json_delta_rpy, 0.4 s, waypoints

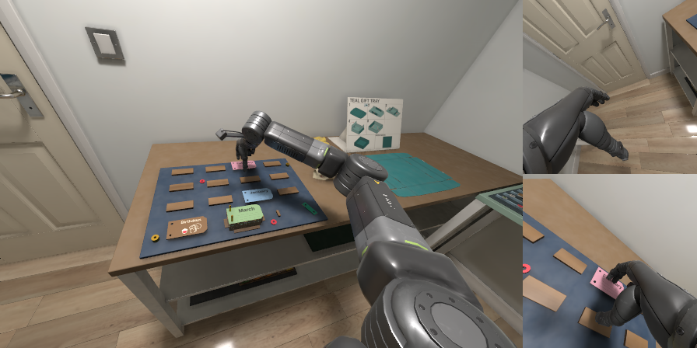R 631 -378 70, 0 -1 -100, 94 -35 1, 69, tips 15 4 125, 24 88 125, 7 88 126, -10 40 66, -21 39 60. L 405 449 289, 0 0 -100, -100 0 0, 96, tips 15 12 123, 21 -106 124, 4 -106 125, -13 -107 122, -28 -104 102. Base. Head -38 30. Camera 152 -55 470, 59 -53 -61, -60 -79 11

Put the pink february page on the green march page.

{"right": {"position": {"x": 46.3, "y": -28.6, "z": -9.8}, "rotation": {"roll": 0.5, "pitch": -0.9, "yaw": 0.1}, "thumb": {"thumb_x": 0.0, "thumb_y": 0.3, "thumb_z": 0.0}, "index": {"index_x": -0.1, "index_y": -0.3, "index_z": 0.0}, "middle": {"middle_x": -0.1, "middle_y": -0.2, "middle_z": 0.0}, "ring": {"ring_x": -0.1, "ring_y": 0.0, "ring_z": -0.2}, "little": {"little_x": -0.1, "little_y": 0.1, "little_z": -0.5}}, "left": {"position": {"x": -0.1, "y": 0.0, "z": -0.1}}, "base": {"forward": -0.1, "left": 0.5, "turn_left": 0.0}, "head": {"pan": 0.8, "tilt": 0.2}}
